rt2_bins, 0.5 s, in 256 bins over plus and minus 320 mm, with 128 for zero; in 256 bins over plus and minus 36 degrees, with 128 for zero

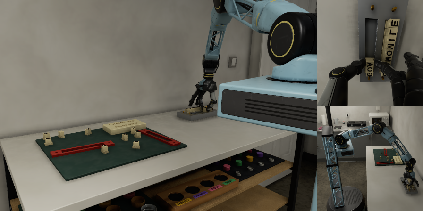R 675 -574 59, 5 -1 -100, 98 -19 5, 18, tips 0 -22 176, 30 100 174, 0 19 178, -30 100 173. Base. Camera -106 765 395, 64 -74 -21, -75 -66 2

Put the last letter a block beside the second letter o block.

0 128 128 127 128 128 128 250 128 128 128 128 128 128 128 129 128 128 128 128 128 128 128
